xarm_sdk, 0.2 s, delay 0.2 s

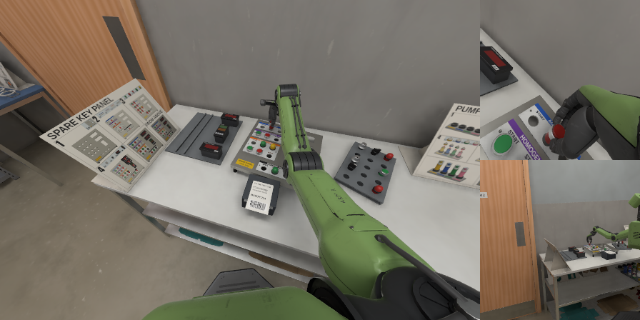R 758 -233 105, 0 0 -100, 99 -17 0, 22, tips 14 28 124, 24 64 126, 6 65 125, -10 43 55. Base. Camera 127 -8 583, 64 -7 -76, -10 -99 0
arm.set_servo_cartesian([757.6, -233.0, 105.4, 179.9, -0.1, 80.2])
arm.set_gripper_position(192)
arm.move_thumb(14.3, 27.6, 124.1)
arm.move_index(23.8, 63.8, 125.6)
arm.move_middle(6.5, 64.9, 124.9)
arm.move_ring(-9.9, 43.2, 55.3)
base.move(0.0, 0.0, 0.0)

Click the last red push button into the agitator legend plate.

arm.set_servo_cartesian([757.6, -233.2, 98.0, 179.9, 0.0, 80.1])
arm.set_gripper_position(62)
arm.move_thumb(16.0, 41.4, 120.4)
arm.move_index(22.5, 55.8, 123.4)
arm.move_middle(6.2, 58.8, 122.8)
arm.move_ring(-9.9, 43.3, 55.2)
